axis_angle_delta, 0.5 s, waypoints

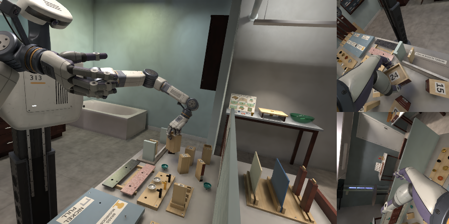R 499 -17 566, 44 89 12, 83 -35 -43, 96, tips 15 -12 123, 21 106 124, 4 106 125, -13 107 122, -28 104 102. L 332 591 182, -11 21 -97, 32 93 17, 50, tips 15 -14 124, 23 -79 125, 6 -79 126, -10 -43 56, -22 -42 51. Base. Camera 878 -285 579, -55 80 -24, 80 59 11

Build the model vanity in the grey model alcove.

right position: 0.0 0.0 0.0
left position: -0.2 0.1 4.1; rotation: -0.01 0.01 1.00 33.9; gripper: 3.5; thumb: 0.2 -2.9 -0.7; index: -0.1 1.4 -0.2; middle: 0.0 1.6 -0.4; ring: 0.0 0.0 0.0; little: 0.1 0.0 0.0
base: 0.0 0.0 0.0
